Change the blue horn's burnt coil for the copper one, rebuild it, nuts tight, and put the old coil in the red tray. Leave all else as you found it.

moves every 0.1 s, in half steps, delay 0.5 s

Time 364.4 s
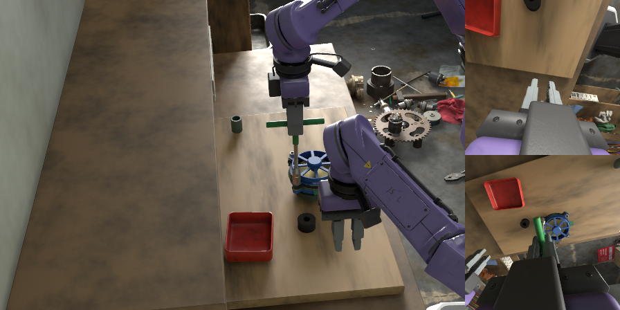C538 R513692515501600500509500600011e581625563 L532713459500600500600500505021e577671389

hold
R500500500
R500500500500500502500
hold
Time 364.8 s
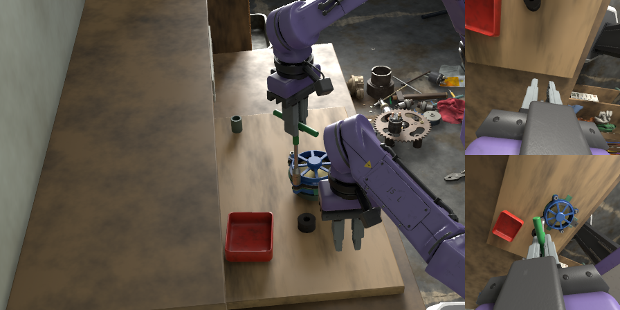C538 R514692515500600500580500560011e585624557 L532713459500600500600500505021e577671389

hold
hold
R498500500500500500513
hold
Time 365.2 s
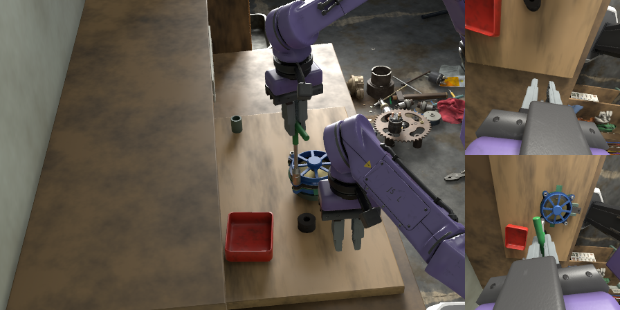C538 R513692515501600500594500534011e586624556 L532713459500600500600500505021e577671389

hold
hold
R502484500
R502456500
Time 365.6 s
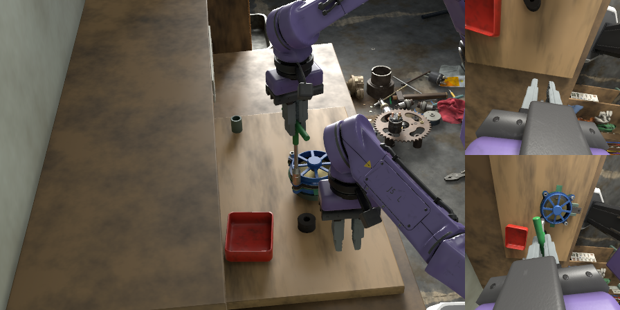C538 R514692515500600499594500534011e586624556 L532713459500600500600500505021e577671389

R502444500500474500500
R502460500500430500500
R500484500500390500500
R500498500500368500500e467512551
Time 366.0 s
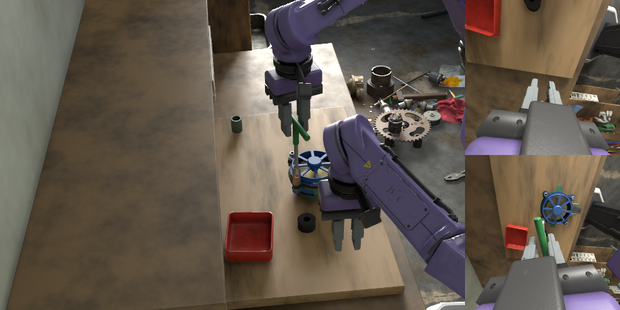C538 R513692516500600499594500534024e586624556 L532713459500600500600500505021e577671389

R498500500500364500500
R500500502500362500500
R500500502500362500500
R502500500500362500500e462524546
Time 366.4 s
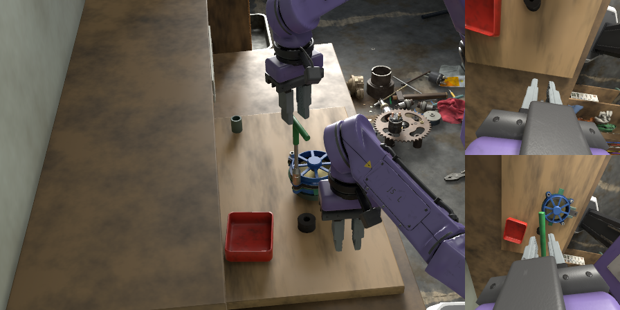C538 R514684515500600500584500555024e586624558 L532713459500600500600500505021e577671389

R502502500500362500500
R500500500500362500500
R500502500500362500500e460534536
R500500500500362500500
